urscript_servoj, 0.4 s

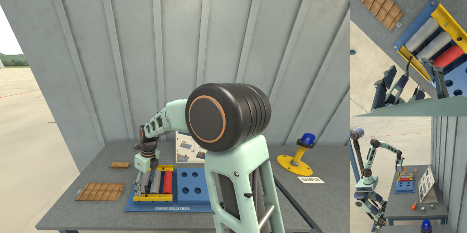R joints -20 20 14 107 6 54 -29, 387 275 136, -10 13 -99, 85 -51 -15, 84. Torso joints 302. Base. Camera 13 135 664, 91 0 -41, 0 -100 0
servoj([-0.3534, 0.3515, 0.2427, 1.8743, 0.1014, 0.9398, -0.5058])
rq_move(100)
set_torso([0.302])
set_base([0.000, 0.000, 0.0000])

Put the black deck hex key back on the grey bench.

servoj([-0.0025, 0.4814, 0.4376, 1.8491, 0.3260, 1.0172, -1.4274])
set_base([0.000, 0.000, 0.0001])
